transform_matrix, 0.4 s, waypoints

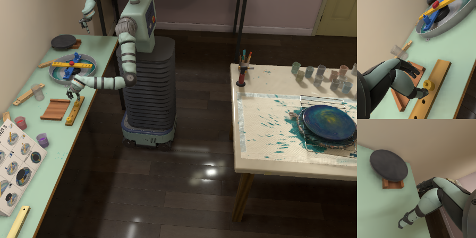R 474 -139 165, 0 1 -100, 71 -70 0, 81, tips 13 -10 103, 18 89 104, 3 90 105. L 319 537 74, 0 0 -100, -94 34 0, 40, tips 13 -13 104, 18 -65 105, 4 -66 105. Base. Camera -535 1916 1376, 10 -70 -71, -99 -14 0
right matrix: 0.703 0.711 0.001 0.474 0.711 -0.703 0.006 -0.139 0.005 -0.004 -1.000 0.165; gripper: 0.081; thumb: 0.013 -0.010 0.103; index: 0.018 0.089 0.104; middle: 0.003 0.090 0.105
left matrix: -0.337 -0.942 0.001 0.319 -0.942 0.337 -0.003 0.537 0.002 -0.001 -1.000 0.074; gripper: 0.040; thumb: 0.013 -0.013 0.104; index: 0.018 -0.065 0.105; middle: 0.004 -0.066 0.105
base: 0.000 0.000 0.000

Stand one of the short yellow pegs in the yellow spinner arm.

left matrix: -0.336 -0.942 0.001 0.320 -0.942 0.336 -0.001 0.536 0.000 -0.001 -1.000 0.048; thumb: 0.013 -0.013 0.105; middle: 0.003 -0.066 0.105
